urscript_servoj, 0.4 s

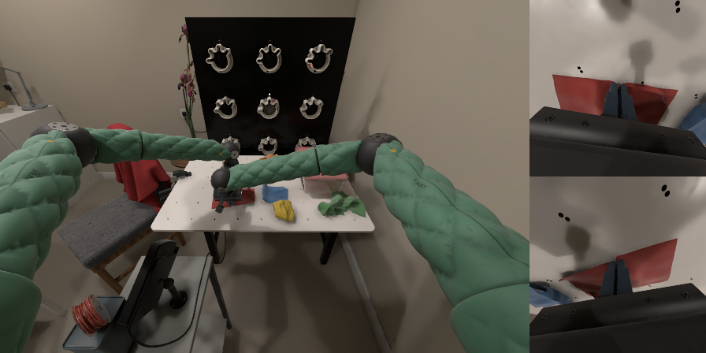R joints 87 9 -108 93 -118 70 -90, 777 180 16, 38 2 -93, -5 100 0, 2. L joints 93 33 -114 83 -83 68 51, 877 183 14, -4 -1 -100, 5 -100 1, 3. Torso joints 643. Base. Head 2 36. Camera 153 6 637, 80 3 -60, 4 -100 0
servoj([1.5245, 0.1600, -1.8861, 1.6252, -2.0598, 1.2264, -1.5665]) # right
rq_move(250) # right
servoj([1.6179, 0.5742, -1.9950, 1.4552, -1.4497, 1.1947, 0.8911]) # left
rq_move(247) # left
set_torso([0.643])
set_base([0.000, 0.000, 0.0000])
set_head([0.0353, 0.6297])

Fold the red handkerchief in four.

servoj([1.5318, 0.1628, -1.8813, 1.6317, -2.0522, 1.2319, -1.5682]) # right
rq_move(247) # right
servoj([1.6245, 0.5763, -1.9914, 1.4598, -1.4460, 1.2029, 0.8918]) # left
rq_move(246) # left
set_base([0.000, 0.000, 0.0003])
set_head([0.0339, 0.6281])
